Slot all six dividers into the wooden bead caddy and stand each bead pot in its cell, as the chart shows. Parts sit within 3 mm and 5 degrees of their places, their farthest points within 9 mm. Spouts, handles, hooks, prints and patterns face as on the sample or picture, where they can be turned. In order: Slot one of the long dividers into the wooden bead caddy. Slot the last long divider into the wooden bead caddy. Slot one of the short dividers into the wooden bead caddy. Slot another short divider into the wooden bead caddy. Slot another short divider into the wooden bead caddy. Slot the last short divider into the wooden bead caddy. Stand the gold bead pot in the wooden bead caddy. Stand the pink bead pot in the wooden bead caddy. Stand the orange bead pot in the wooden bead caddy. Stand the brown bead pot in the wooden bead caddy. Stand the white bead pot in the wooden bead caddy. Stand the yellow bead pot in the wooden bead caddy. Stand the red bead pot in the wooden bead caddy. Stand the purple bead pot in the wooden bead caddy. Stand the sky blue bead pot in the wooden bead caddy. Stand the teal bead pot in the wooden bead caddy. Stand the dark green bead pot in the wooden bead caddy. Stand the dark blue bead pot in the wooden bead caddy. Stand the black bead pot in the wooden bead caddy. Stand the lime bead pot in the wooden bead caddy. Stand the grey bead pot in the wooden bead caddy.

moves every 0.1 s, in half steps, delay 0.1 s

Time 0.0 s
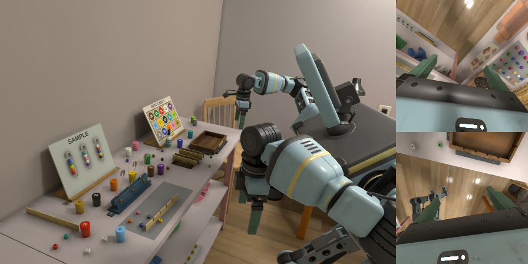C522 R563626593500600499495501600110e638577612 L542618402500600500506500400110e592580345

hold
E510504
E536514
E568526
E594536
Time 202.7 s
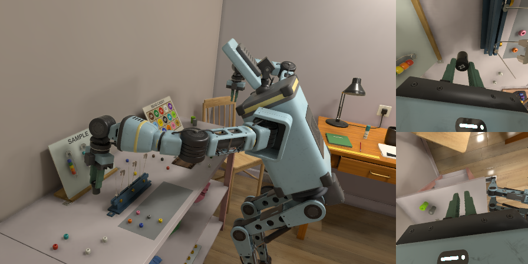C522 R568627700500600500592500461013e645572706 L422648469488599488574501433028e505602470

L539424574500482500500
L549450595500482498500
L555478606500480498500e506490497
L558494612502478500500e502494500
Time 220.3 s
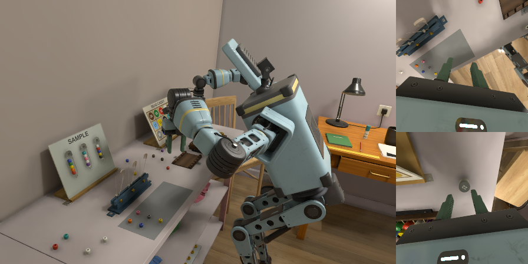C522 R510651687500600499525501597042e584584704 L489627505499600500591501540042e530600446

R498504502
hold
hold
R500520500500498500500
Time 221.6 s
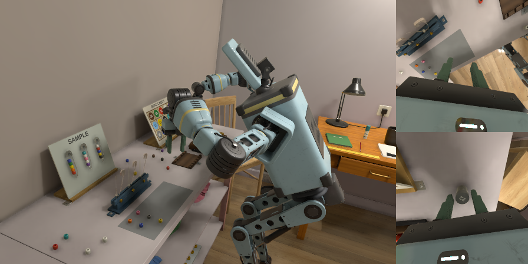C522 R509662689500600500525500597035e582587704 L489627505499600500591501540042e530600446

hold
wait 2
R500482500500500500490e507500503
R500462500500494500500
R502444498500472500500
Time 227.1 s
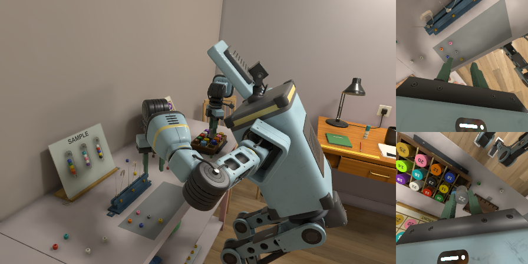C522 R531640595500600500539500408028e567583664 L473627465499600500591500541042e514600406

hold
hold
R500512498500500500504
R498526498
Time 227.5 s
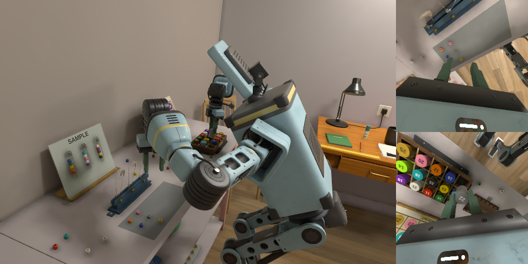C522 R532640596500600500539500408028e567583664 L473627465499600500591501541042e514600406

R498538498
R500540498
R500532498
R500522500
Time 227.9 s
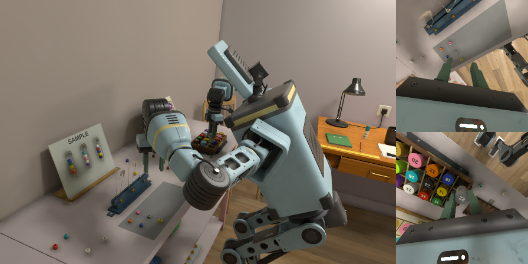C522 R531647595500600500539500408028e566586664 L473627465499600500591501540042e514600406

R500512500
hold
hold
hold
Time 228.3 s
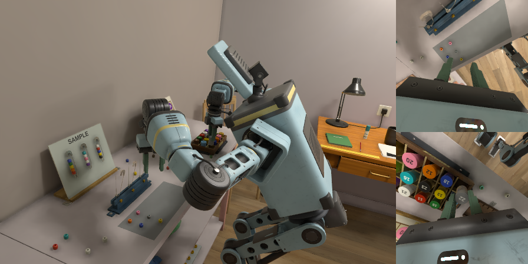C522 R531650595500600500539500408028e565587664 L473627465499600500591501540042e514600406

R503510504
R503522506e503518508
R503534506e499526504
R500538502e497522505
R500534500e496516503
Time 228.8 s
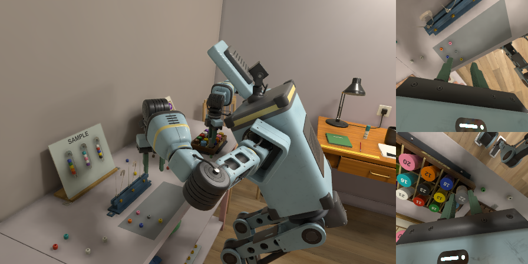C522 R532654596500600500539500408028e565590665 L473627465499600500591501540042e514600406

R500524500e496514501
R500514500
R500508500500500500514
hold
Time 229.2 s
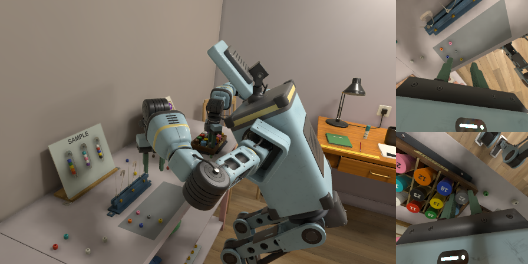C522 R532660596500600500539500408028e564593665 L473627465499600500591501541042e514600406

R500504500
hold
R500500500
hold
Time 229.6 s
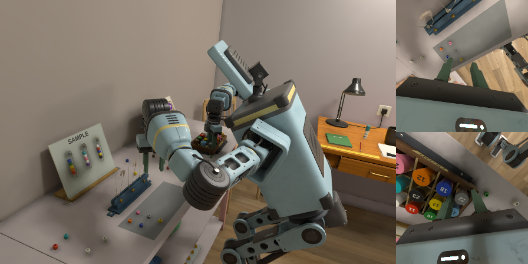C522 R532661596500600500539500408042e564594665 L473627465499600500591501540042e514600406

hold
R500480500
R500460500500506500500
R500444500500532500500
R500438500500560500500e510466496
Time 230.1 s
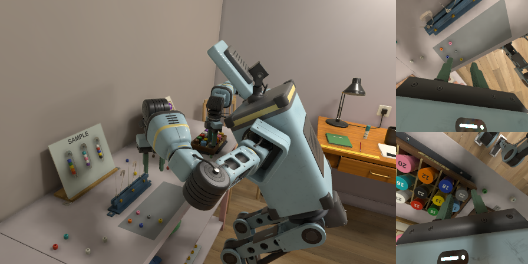C522 R532655596500600500535500406042e565591665 L473627465499600500591501541042e514600406

R500432500500578500500e514462500
R500432502500586500500e515456495
R501434506500590500500e520456497
R502440510500592500500e524462500
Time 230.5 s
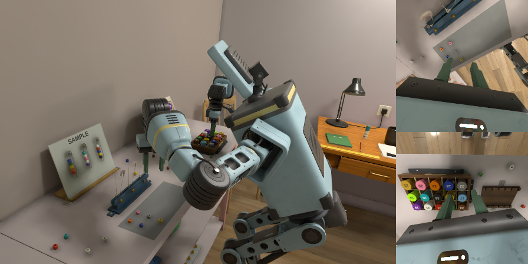C522 R532641597500600500477500403042e568582664 L473627465499600500591501541042e514600406

R505446517498592500500e535466504
R508452525500592500500e538472506
R512458532500592500500
R513464536500592500500
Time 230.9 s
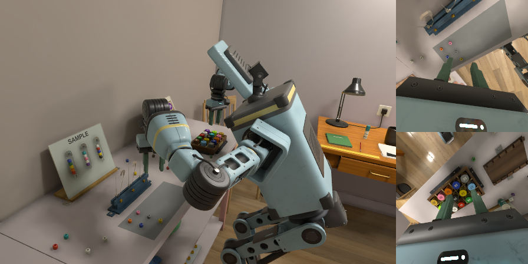C522 R533630600500600500426500432042e575575665 L473627465499600500591501540042e514600406

R513472540500592500500
R514478542500592500500e549496514
R514484544500592500500e547502514
R516488546500592500500e547506514
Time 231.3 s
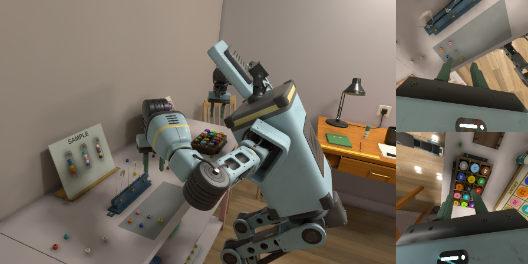C522 R536624609500600500400500502042e585572667 L473627465499600500591501540042e514600406

R516490546500592500500
R516494544500592500500
R516496544500592500500
R514498546500592500500e541518511
